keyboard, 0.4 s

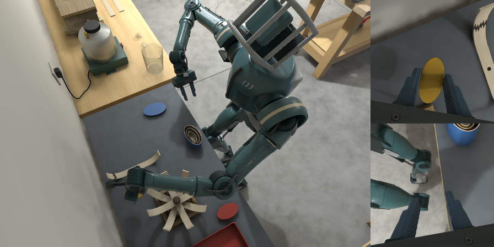R 11 1018 761, 29 83 -48, -85 -1 -53, 40. L -230 1006 267, -26 97 3, 14 1 99, 35. Base. Camera 1093, -1 86 51, 100 1 0

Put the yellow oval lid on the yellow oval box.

L> d25 r41 w27 e5 x4
